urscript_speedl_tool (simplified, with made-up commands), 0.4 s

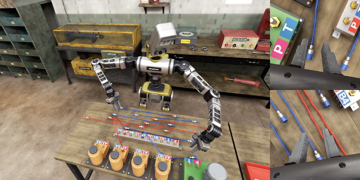R -189 879 895, 32 92 -23, -58 0 -82, 29. L 317 918 534, -43 90 2, 5 0 100, 27. Base. Camera 1838, -3 62 79, 100 6 0

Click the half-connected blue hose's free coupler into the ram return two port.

right: speedl(in_tool([0.000, 0.000, 0.000, 0.00, 0.00, 0.00]), a=5)
right: rq_move(188)
left: speedl(in_tool([-0.048, 0.006, 0.071, -0.02, -1.52, 0.10]), a=5)
left: rq_move(188)
set_base([0.000, 0.000, 0.000])
